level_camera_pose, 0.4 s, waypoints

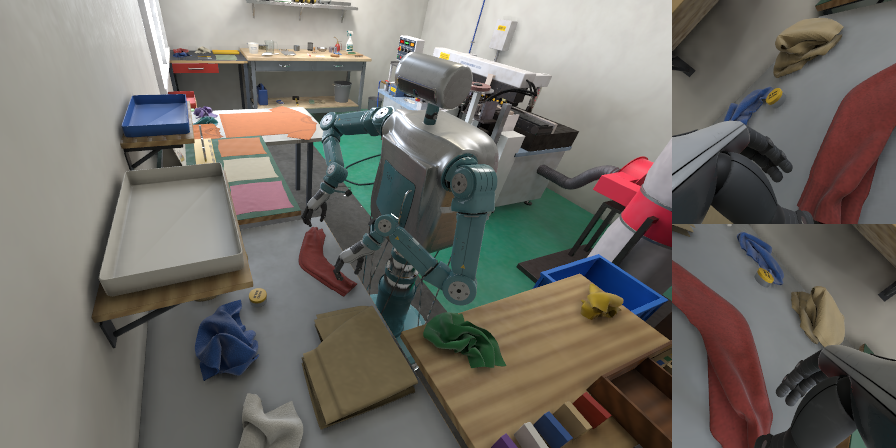R -27 796 1087, 0 100 0, -80 0 -60, 45, tips 15 17 125, 21 77 125, 4 77 125. L 101 782 778, 0 100 0, 93 0 37, 45, tips 15 -17 124, 21 -77 126, 4 -77 125. Base. Camera 860, 4 59 80, 100 -7 0
R493699522500600500420500440045t500500500i500500500m500500500 L525696445500600500593500537045t500500500i500500500m500500500 B500500500

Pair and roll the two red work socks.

R493697524500600500458500409045 L525688436500600500600500507045t500501500m500499500
